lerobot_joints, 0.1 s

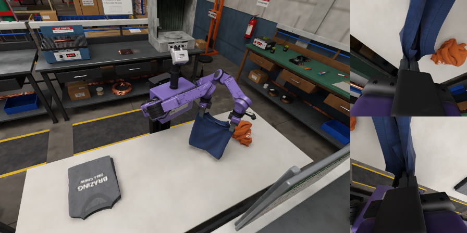R joints 130 24 89 102 -10 -120 100, 362 -15 1170, 0 0 -100, 35 -94 0, 6. L joints 137 3 45 59 115 108 21, 566 56 1155, 1 0 -100, -35 94 0, 8. Torso joints 728. Base. Camera 847 -749 1909, -53 52 -67, 66 75 7
{"right_j1.pos": 129.8, "right_j2.pos": 23.8, "right_j3.pos": 89.0, "right_j4.pos": 101.8, "right_j5.pos": -10.3, "right_j6.pos": -119.5, "right_j7.pos": 100.2, "right_grip.pos": 6, "left_j1.pos": 137.1, "left_j2.pos": 2.6, "left_j3.pos": 45.0, "left_j4.pos": 58.7, "left_j5.pos": 114.9, "left_j6.pos": 108.1, "left_j7.pos": 21.4, "left_grip.pos": 9, "t1.pos": 728.0, "forward.pos": 0.0, "left.pos": 0.0, "turn_left.pos": 0.0}

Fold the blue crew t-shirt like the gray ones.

{"right_j1.pos": 129.2, "right_j2.pos": 26.6, "right_j3.pos": 91.1, "right_j4.pos": 101.8, "right_j5.pos": -7.7, "right_j6.pos": -124.5, "right_j7.pos": 93.1, "right_grip.pos": 0, "left_j1.pos": 140.4, "left_j2.pos": 4.6, "left_j3.pos": 44.0, "left_j4.pos": 61.8, "left_j5.pos": 115.7, "left_j6.pos": 109.3, "left_j7.pos": 29.1, "left_grip.pos": 8, "t1.pos": 727.9, "forward.pos": 0.0, "left.pos": 0.0, "turn_left.pos": 0.0}
